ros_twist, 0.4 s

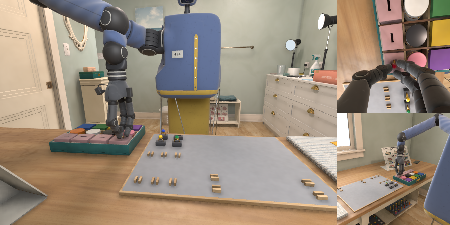R 672 -201 835, 5 0 -100, -99 15 -4, 4, tips 0 -15 177, 15 16 179, -15 9 177. Base. Camera 1246 64 1059, -95 -16 -26, -15 99 -2

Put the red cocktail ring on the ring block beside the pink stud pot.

twist: {linear: {x: 0.000, y: 0.000, z: 0.000}, angular: {x: 0.00, y: 0.00, z: 0.00}}
gripper: {position: 0.016}
thumb: {thumb_x: 0.000, thumb_y: -0.017, thumb_z: 0.001}
index: {index_x: 0.000, index_y: 0.017, index_z: 0.001}
middle: {middle_x: 0.000, middle_y: 0.020, middle_z: 0.001}
cmd_vel: {linear: {x: 0.000, y: 0.000}, angular: {z: 0.000}}
